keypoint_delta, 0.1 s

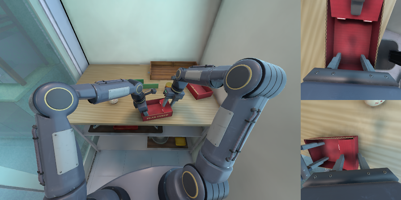R 108 558 463, -28 96 -7, 93 29 21, 42. L -27 591 435, 24 97 5, 21 0 -98, 62. Base. Camera 607, 0 74 67, 100 0 0

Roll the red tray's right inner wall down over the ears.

R481506496536518509531499508 L501509500500501495497501504 B500500500
